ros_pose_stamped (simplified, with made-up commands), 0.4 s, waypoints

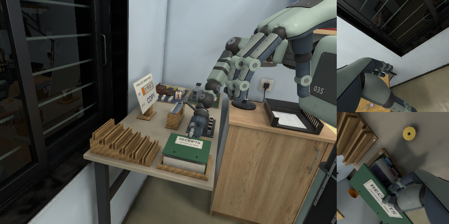R 437 -213 899, 44 90 -4, 7 -8 -99, 0, tips 13 33 104, 17 45 105, 4 45 104, -11 43 102. L 493 241 1245, 0 0 -100, -100 0 0, 81, tips 13 10 103, 18 -89 104, 3 -89 105, -11 -90 102. Base. Camera 661 472 1315, -17 -90 -40, -98 15 8
right_pose: {position: {x: 0.4368, y: -0.2131, z: 0.8991}, orientation: {x: -0.709, y: 0.127, z: -0.191, w: 0.667}}
right_gripper: {position: 0.0000}
right_thumb: {thumb_x: 0.0128, thumb_y: 0.0332, thumb_z: 0.1044}
right_index: {index_x: 0.0173, index_y: 0.0451, index_z: 0.1051}
right_middle: {middle_x: 0.0039, middle_y: 0.0448, middle_z: 0.1044}
right_ring: {ring_x: -0.0109, ring_y: 0.0433, ring_z: 0.1017}
left_pose: {position: {x: 0.4925, y: 0.2407, z: 1.2449}, orientation: {x: 0.707, y: -0.707, z: -0.001, w: 0.001}}
left_gripper: {position: 0.0806}
left_thumb: {thumb_x: 0.0126, thumb_y: 0.0103, thumb_z: 0.1033}
left_index: {index_x: 0.0177, index_y: -0.0890, index_z: 0.1043}
left_middle: {middle_x: 0.0034, middle_y: -0.0895, middle_z: 0.1053}
left_ring: {ring_x: -0.0106, ring_y: -0.0901, ring_z: 0.1021}
base: {forward: 0.0000, left: 0.0000, turn_left: 0.000}

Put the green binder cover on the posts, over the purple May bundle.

right_pose: {position: {x: 0.4364, y: -0.2127, z: 0.8925}, orientation: {x: -0.708, y: 0.127, z: -0.193, w: 0.667}}
right_gripper: {position: 0.0005}
right_thumb: {thumb_x: 0.0131, thumb_y: 0.0500, thumb_z: 0.0975}
right_index: {index_x: 0.0167, index_y: 0.0353, index_z: 0.1013}
right_middle: {middle_x: 0.0038, middle_y: 0.0420, middle_z: 0.1036}
right_ring: {ring_x: -0.0100, ring_y: 0.0421, ring_z: 0.1011}
left_pose: {position: {x: 0.4925, y: 0.2407, z: 1.2448}, orientation: {x: 0.707, y: -0.707, z: 0.000, w: 0.000}}
